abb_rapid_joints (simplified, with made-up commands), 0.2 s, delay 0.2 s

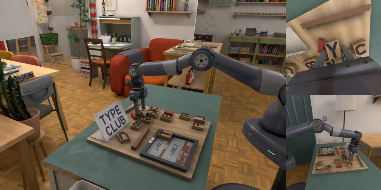R joints 35 81 21 1 87 8, 591 -369 55, -11 10 -99, -69 -72 1, 54. Torso joints 507. Base. Camera 781 550 540, -20 -90 -39, -98 21 2
MoveAbsJ [35.1,80.5,20.6,0.9,87.3,8.4], v10, fine, tool0;
g_MoveTo 54.5;
Set_torso [506.5];
Set_base [0.0,0.0,0.0];

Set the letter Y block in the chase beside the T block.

MoveAbsJ [35.1,80.7,20.3,0.9,87.4,8.3], v10, fine, tool0;
g_MoveTo 35.5;
